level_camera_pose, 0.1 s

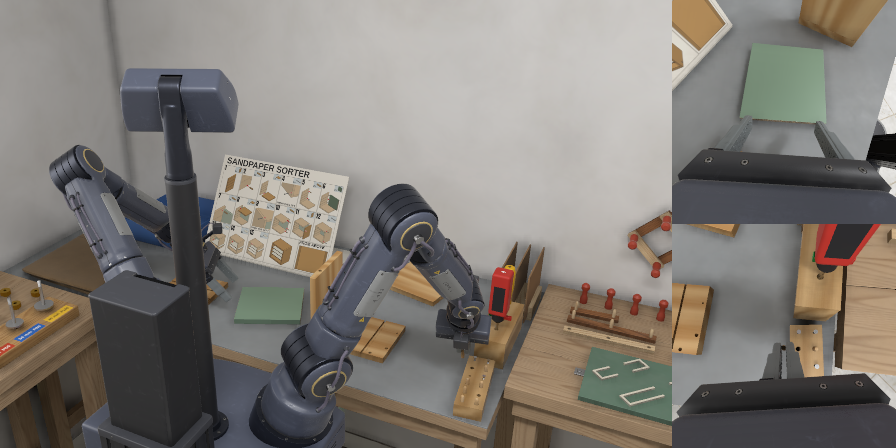R 282 933 1306, 13 88 46, 96 -1 -26, 6. L -280 957 1608, 61 79 -2, -3 0 -100, 90. Base. Camera 1019, 0 43 90, 100 0 0
R570733577513588546596499474006 L430739652561579498497500400090 B500500500

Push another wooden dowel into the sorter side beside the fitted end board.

R557730582504590544600498495000
